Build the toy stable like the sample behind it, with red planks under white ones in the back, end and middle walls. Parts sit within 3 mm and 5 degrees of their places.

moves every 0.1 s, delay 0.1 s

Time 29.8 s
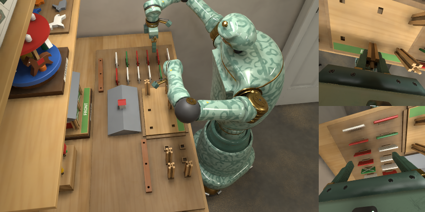C553 R490753547500600500511500401110e534710602 L514775468500600499488501599026e524702398

L501504500
L501504500
L501503500
hold
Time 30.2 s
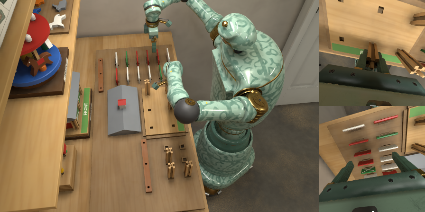C553 R490753547500600500511500401110e534710602 L514777468500600500488500599026e524703398

hold
L501500500500500500521
hold
hold
hold
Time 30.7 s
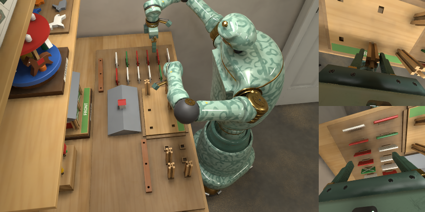C553 R490753547500600500511500401110e534710602 L514777468500600499488500599047e523703398

L500499500
hold
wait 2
L501487500e502496500
L501472500
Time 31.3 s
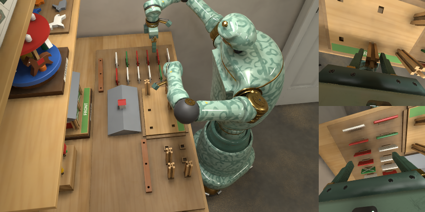C553 R490753547500600500511500401110e534709602 L514775468500600500488500599047e524703398

L500459499
L500452498
L500449490
L500453479
